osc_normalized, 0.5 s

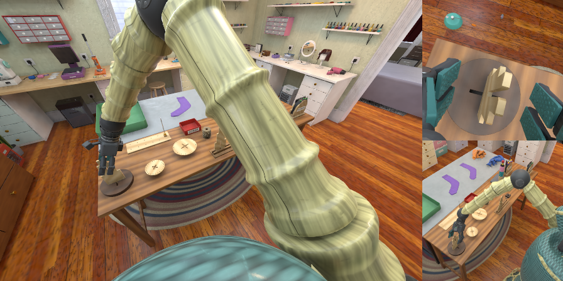R 661 308 147, -10 48 -87, 98 22 1, 80. Base. Camera 131 -24 666, 71 -22 -67, -30 -95 0

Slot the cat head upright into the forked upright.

[0.040, -0.487, 0.382, 0.002, -0.007, -0.189, -0.43, 0.000, 0.000, 0.000]
